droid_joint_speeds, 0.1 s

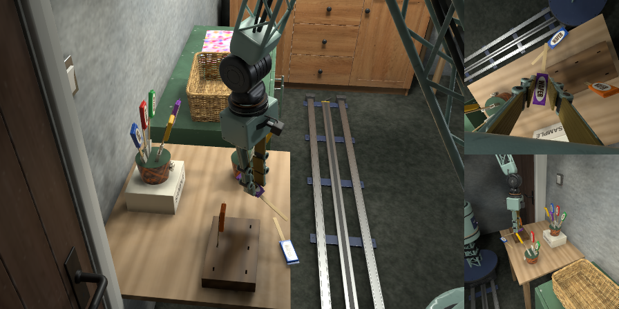R joints 32 35 123 -17 23 4, 538 -357 938, -7 -9 -99, 35 93 -11, 31. Torso joints 162. Base. Camera 303 482 1687, 27 -75 -61, -94 -34 1

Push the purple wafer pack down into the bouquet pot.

[0.13, -0.22, 0.27, -0.78, -0.71, 0.55, 0.83, 0.000, 0.000, 0.000, 0.00]
